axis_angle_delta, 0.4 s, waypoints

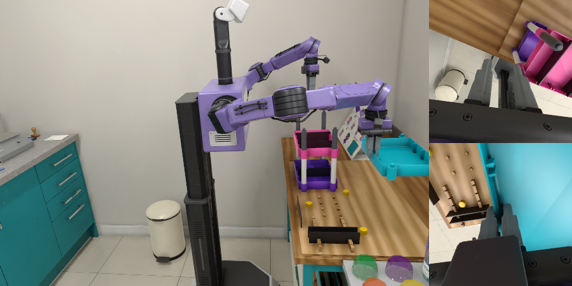R 574 -242 1099, 0 0 -100, 100 0 0, 10. L 440 360 1217, 0 -1 -100, 24 -97 1, 25. Base. Camera 232 -1342 1550, -17 93 -33, 98 15 -9

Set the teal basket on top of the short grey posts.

right position: -2.8 5.5 9.3; rotation: 0.10 0.02 0.99 0.4; gripper: 0.0
left position: 0.0 0.0 0.0
base: 0.0 0.0 0.0
